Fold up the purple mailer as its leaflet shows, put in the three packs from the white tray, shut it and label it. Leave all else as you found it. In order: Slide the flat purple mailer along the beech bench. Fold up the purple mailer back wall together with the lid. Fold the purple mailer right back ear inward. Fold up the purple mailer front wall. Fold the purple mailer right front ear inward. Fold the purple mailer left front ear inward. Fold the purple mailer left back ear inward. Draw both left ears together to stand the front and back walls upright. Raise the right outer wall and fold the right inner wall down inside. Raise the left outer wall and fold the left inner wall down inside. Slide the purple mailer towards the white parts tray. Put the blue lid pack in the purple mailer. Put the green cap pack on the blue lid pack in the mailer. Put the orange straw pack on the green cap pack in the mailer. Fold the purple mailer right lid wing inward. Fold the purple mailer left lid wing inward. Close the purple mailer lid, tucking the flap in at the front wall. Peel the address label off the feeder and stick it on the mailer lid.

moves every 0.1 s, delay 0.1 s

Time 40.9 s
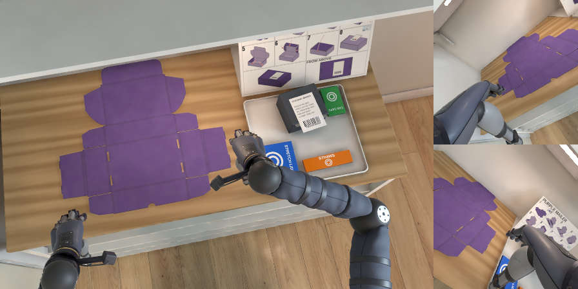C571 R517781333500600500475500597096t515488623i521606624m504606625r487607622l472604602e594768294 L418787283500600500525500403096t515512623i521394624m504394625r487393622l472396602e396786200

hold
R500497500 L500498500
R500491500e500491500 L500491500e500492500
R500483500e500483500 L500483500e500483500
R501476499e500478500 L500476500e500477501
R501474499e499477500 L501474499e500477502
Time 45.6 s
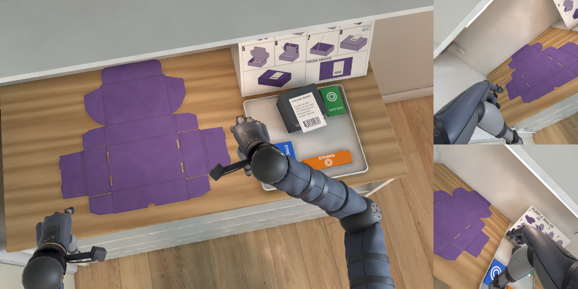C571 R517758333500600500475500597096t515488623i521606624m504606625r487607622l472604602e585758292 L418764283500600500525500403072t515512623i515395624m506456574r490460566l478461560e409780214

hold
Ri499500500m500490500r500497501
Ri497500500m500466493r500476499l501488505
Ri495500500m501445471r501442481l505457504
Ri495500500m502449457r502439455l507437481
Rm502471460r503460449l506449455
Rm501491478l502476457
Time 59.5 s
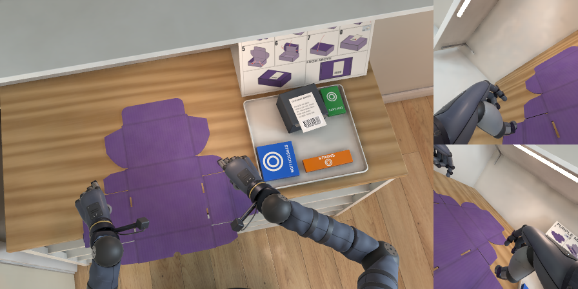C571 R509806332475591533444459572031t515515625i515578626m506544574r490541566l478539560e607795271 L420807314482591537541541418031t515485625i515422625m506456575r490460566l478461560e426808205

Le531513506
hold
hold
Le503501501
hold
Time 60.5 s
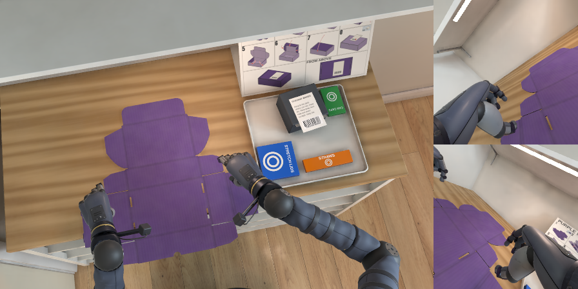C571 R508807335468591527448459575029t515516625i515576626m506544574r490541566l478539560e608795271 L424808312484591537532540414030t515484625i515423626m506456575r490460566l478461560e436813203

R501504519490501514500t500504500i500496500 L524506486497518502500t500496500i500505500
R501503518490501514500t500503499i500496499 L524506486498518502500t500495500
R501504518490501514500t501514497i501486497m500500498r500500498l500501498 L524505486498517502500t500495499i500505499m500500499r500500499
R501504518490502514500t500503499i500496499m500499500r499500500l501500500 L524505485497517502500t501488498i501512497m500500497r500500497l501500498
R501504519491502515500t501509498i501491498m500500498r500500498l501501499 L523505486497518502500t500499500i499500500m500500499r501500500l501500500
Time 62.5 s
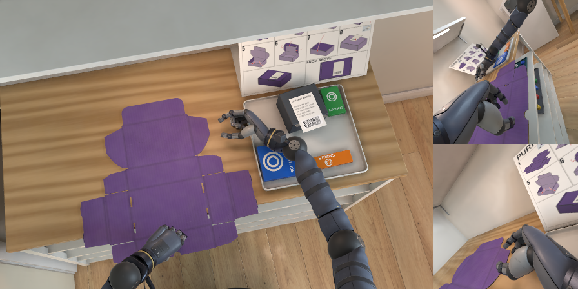C571 R507814369405528489485490598019t515523625i515570626m506544574r490540566l478539559e586796278 L472818284506597524425520437018t515476625i515430626m506456574r490460566l479461560e411798194

hold
hold
R498502501 L500508500
R497504501 L501516500
R496505502 L501518500
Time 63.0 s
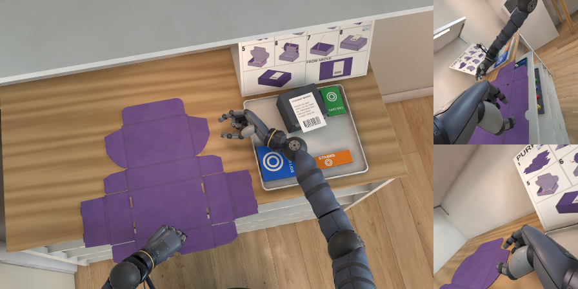C571 R507814370405528489486490598019t515523625i515570626m506544574r490540566l478539559e586796278 L472819284506597524425520437018t515476625i515430626m506456574r490460566l479461560e411799193

R496505502 L500515500
R496504502 L500513500
R497505501 L500513500
R497505501 L500512499t500501500
R495505501 L500511500
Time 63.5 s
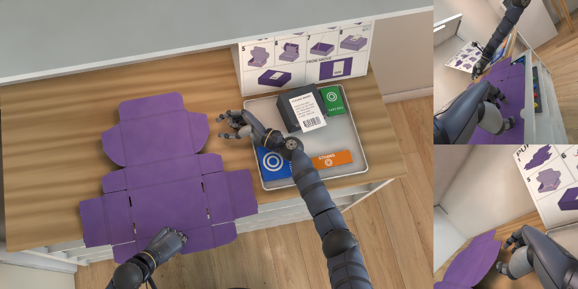C571 R505816370405528489486490598019t515523625i515570626m506544574r490540566l478539559e582796279 L472827284506597524425520437018t515476624i515430626m506456574r490460566l479461560e412800191

R487503499 L500507500
R478502496
R474501494
R475499495e490499501
R478498495 Lt500501500e503502498
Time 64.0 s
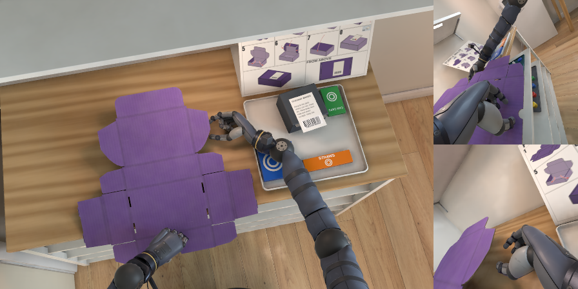C571 R497818369405528489486490598019t515523625i515570626m506544574r490540566l478539559e577796279 L472830284506597524425520437018t515476624i515430626m506456574r490460566l479461560e413800190

R481497495
R488498497
hold
R500500500
hold
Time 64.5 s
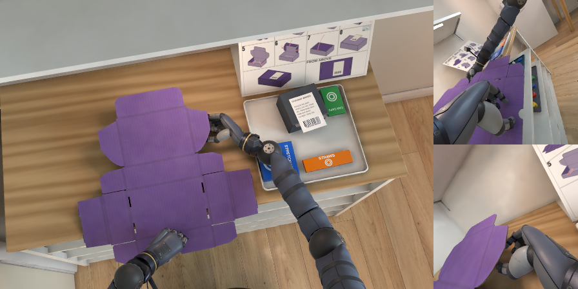C571 R489817368405528489486490598019t515523625i515570626m506544574r490540566l478539559e574795279 L472830283506597524425520437018t515476624i515430626m506456574r490460566l479461560e414801189

Lt500501500
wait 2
R500500499
hold
L500500499
hold
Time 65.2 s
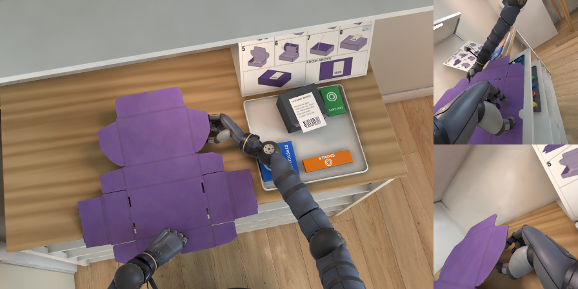C571 R489817367405528489486490598019t515523625i515570626m506544574r490540566l478539559e574796279 L472830283506597524425520437018t515477624i515430626m506456574r490460566l479461560e414801189

Lt501501501
L500494500
L500483500
L500476502t500501500
L501476504501500501500t499500500
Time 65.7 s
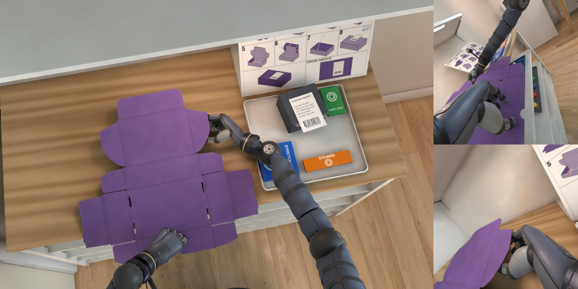C571 R489817367405528489486490598019t514523625i515570626m506544574r490540566l478539559e574796279 L472826283506597524425520437019t516478625i515430626m506456574r490460566l479461560e413800190

L501480508504501504500t499499500
L501486514506502508500
Rt501500499 L502493520508502512500
L502498525510502514500
L502500526510502515500
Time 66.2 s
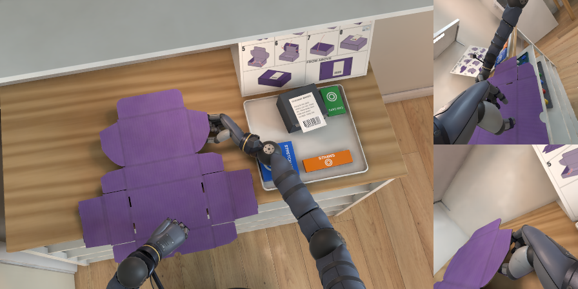C571 R489817367405528489486490598018t515523624i515570626m506544574r490540566l478539559e574796279 L472818291494594533421516441018t515477625i515430626m506456574r490460566l479461560e413800198

Rt501500500 L502500527511502515500
L502500526511502514500
L502500525510502514500
L501502522509502513500
L501506519508502511500
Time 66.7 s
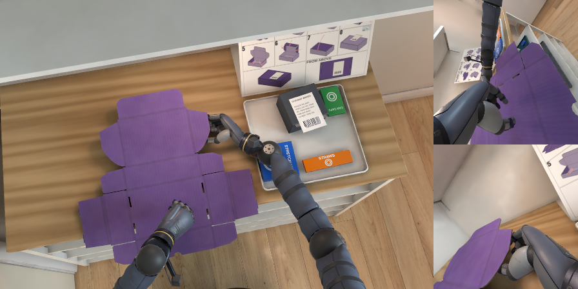C571 R489817367405528489486490598018t515523624i515570626m506544574r490540566l478539559e574796279 L472818306472582550416504446018t515477625i515430626m506456574r490460566l479461560e419803209

L501510513506502507500
L500514507503501504500
R500493496502497502500 L500517503502500502500
R499482490505492504500 L500519501501500501500
R497476484506488504500t501500501 L499518500
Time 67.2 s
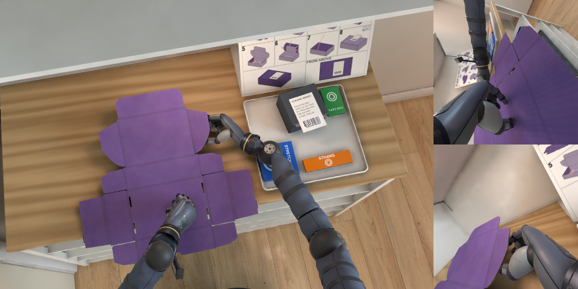C571 R489815366404526487483487598018t514524624i515570626m506544574r490540566l478539559e574796279 L473823311465574558415501448018t515477625i514432625m506456574r490460566l479461560e422804211

R495477480505485502500 L499515499t500500499i500497500
R494481476504485499500t504500501 L499512499i501497500
R492485472505485498500 Lt503500499
R492489468506487497500t506498501
R492492467508489496500 Lt504499500i501496501
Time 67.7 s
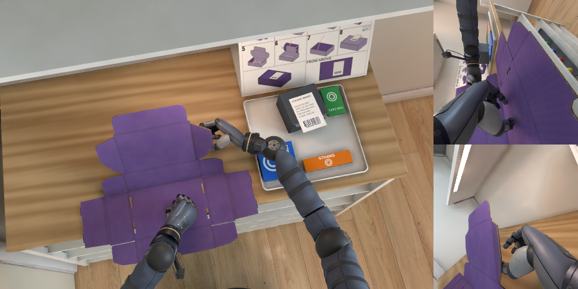C571 R487805353410528466459477588016t513526624i515570626m506544574r490540566l478539559e578795280 L473825311465573559415501448018t513477624i515432624m506456575r490460566l479461560e423805210

R495495467510493497500 Li501497501
R500498466512497498500t504496500e524513484 Lt503495500i501503500m500500499r500500499l500500499
R503501466514501499500t503495500 Lt503490499i502508499m500500497r500500497l500500497
R505503467515502500500 Lt503487498i502511498l501500497
R505506470516503502500t500495500 Lt503490498i502510498m500500497r500500497
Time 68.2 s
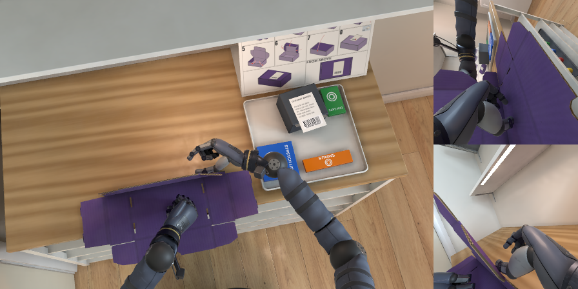C571 R487803335414540467452461579017t518525624i515570626m506544574r490540566l478539559e588800273 L473825311465573559415501448014t513473624i515432625m506456573r490460564l478461558e422805210

R504508474516504503500 Lt502497499i501506499m500500497r500500497l501499498
R503508481513503502500t499495500 Lt501503501i501503500m500500497l501500498
R501505491t498496501 Lt501505501i501501500m500500497r500500497l500500498
Lt501506501i501500500m500500497r500499498l500499498
Rt499491501 Lt501506501i500499500m500500499r500499499l500499500
